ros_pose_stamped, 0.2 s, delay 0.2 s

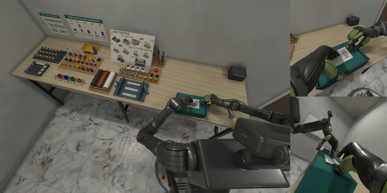R 421 -75 907, 16 80 -57, 21 54 82, 14, tips 17 25 125, 15 65 125, 7 44 74, -10 41 66, -21 39 59. L 400 13 903, -19 -48 -86, -92 38 -1, 67, tips 15 -6 125, 21 -88 126, 4 -88 126, -13 -89 121, -28 -90 109. Base. Camera -6 339 1783, 49 1 -87, -2 -100 -2
right_pose: {position: {x: 0.4215, y: -0.0745, z: 0.9067}, orientation: {x: 0.131, y: 0.876, z: 0.463, w: 0.024}}
right_gripper: {position: 0.0142}
right_thumb: {thumb_x: 0.0170, thumb_y: 0.0251, thumb_z: 0.1246}
right_index: {index_x: 0.0151, index_y: 0.0648, index_z: 0.1254}
right_middle: {middle_x: 0.0067, middle_y: 0.0437, middle_z: 0.0736}
right_ring: {ring_x: -0.0098, ring_y: 0.0407, ring_z: 0.0659}
right_little: {little_x: -0.0214, little_y: 0.0393, little_z: 0.0594}
left_pose: {position: {x: 0.3999, y: 0.0127, z: 0.9028}, orientation: {x: 0.534, y: -0.802, z: 0.154, w: 0.219}}
left_gripper: {position: 0.0675}
left_thumb: {thumb_x: 0.0146, thumb_y: -0.0056, thumb_z: 0.1249}
left_index: {index_x: 0.0207, index_y: -0.0876, index_z: 0.1258}
left_middle: {middle_x: 0.0040, middle_y: -0.0885, middle_z: 0.1255}
left_ring: {ring_x: -0.0130, ring_y: -0.0893, ring_z: 0.1215}
left_little: {little_x: -0.0276, little_y: -0.0896, little_z: 0.1091}
base: {forward: 0.0000, left: 0.0000, turn_left: 0.000}

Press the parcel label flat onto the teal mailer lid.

right_pose: {position: {x: 0.4210, y: -0.0803, z: 0.9071}, orientation: {x: 0.131, y: 0.877, z: 0.462, w: 0.023}}
right_gripper: {position: 0.0111}
right_thumb: {thumb_x: 0.0153, thumb_y: 0.0282, thumb_z: 0.1247}
right_index: {index_x: 0.0150, index_y: 0.0648, index_z: 0.1254}
right_middle: {middle_x: 0.0067, middle_y: 0.0438, middle_z: 0.0738}
right_ring: {ring_x: -0.0098, ring_y: 0.0406, ring_z: 0.0653}
right_little: {little_x: -0.0207, little_y: 0.0389, little_z: 0.0594}
left_pose: {position: {x: 0.3998, y: 0.0138, z: 0.8948}, orientation: {x: 0.537, y: -0.799, z: 0.143, w: 0.230}}
left_gripper: {position: 0.0676}
left_thumb: {thumb_x: 0.0146, thumb_y: -0.0053, thumb_z: 0.1249}
left_index: {index_x: 0.0207, index_y: -0.0878, index_z: 0.1258}
left_middle: {middle_x: 0.0040, middle_y: -0.0887, middle_z: 0.1256}
left_ring: {ring_x: -0.0175, ring_y: -0.0950, ring_z: 0.1223}
left_little: {little_x: -0.0279, little_y: -0.0911, little_z: 0.1090}
base: {forward: 0.0001, left: 0.0000, turn_left: 0.000}
